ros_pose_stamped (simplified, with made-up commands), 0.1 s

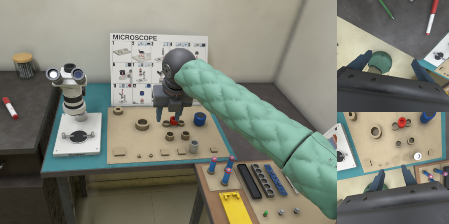R 788 -383 171, 23 6 -97, 24 -97 -1, 47. L 671 237 255, 0 0 -100, 50 -87 0, 110. Camera 117 -381 680, 81 0 -59, 7 -99 10
right_pose: {position: {x: 0.7883, y: -0.3832, z: 0.1709}, orientation: {x: -0.985, y: -0.119, z: -0.120, w: 0.018}}
right_gripper: {position: 0.0467}
left_pose: {position: {x: 0.6712, y: 0.2369, z: 0.2548}, orientation: {x: 0.966, y: 0.257, z: 0.001, w: 0.000}}
left_gripper: {position: 0.1100}

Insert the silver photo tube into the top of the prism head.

right_pose: {position: {x: 0.8032, y: -0.4222, z: 0.1415}, orientation: {x: -0.990, y: -0.119, z: -0.077, w: 0.011}}
left_pose: {position: {x: 0.6712, y: 0.2368, z: 0.2549}, orientation: {x: 0.966, y: 0.257, z: 0.001, w: 0.000}}
